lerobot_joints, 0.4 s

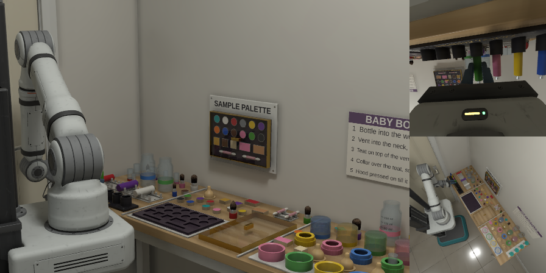R joints -90 47 124 -93 69 -9, 266 437 63, 93 11 -34, -12 99 1, 18. Torso joints 527. Base. Camera -371 -1378 613, 48 85 -21, 87 -50 0
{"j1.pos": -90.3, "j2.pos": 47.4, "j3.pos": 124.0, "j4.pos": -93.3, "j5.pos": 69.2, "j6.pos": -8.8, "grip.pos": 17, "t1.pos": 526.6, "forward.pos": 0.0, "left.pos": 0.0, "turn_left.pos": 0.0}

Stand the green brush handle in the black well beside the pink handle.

{"j1.pos": -90.3, "j2.pos": 48.9, "j3.pos": 123.5, "j4.pos": -93.7, "j5.pos": 69.2, "j6.pos": -7.7, "grip.pos": 0, "t1.pos": 526.5, "forward.pos": 0.0, "left.pos": 0.0, "turn_left.pos": 0.0}
